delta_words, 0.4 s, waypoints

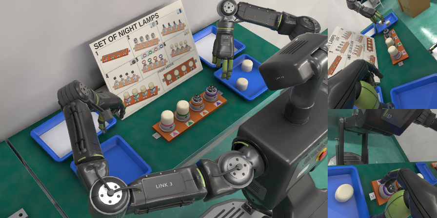R 238 1003 1104, 1 100 0, -9 0 -100, 73, tips 15 3 124, 23 91 125, 6 91 125, -10 40 66, -21 39 59. L -154 935 780, 1 100 -1, -62 0 -78, 40, tips 15 -9 124, 15 -84 125, 7 -43 74, -10 -40 66, -22 -39 59. Base. Camera 1106, 0 75 67, 100 0 0

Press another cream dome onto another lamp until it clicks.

R right 111 down 35 away 110 ccw 2 open 1t500499500i500500499m500500500r500501499l500500500 L right 1 tipaway 0 close 1t500500500i500500500m500500500l500500500 B500500500
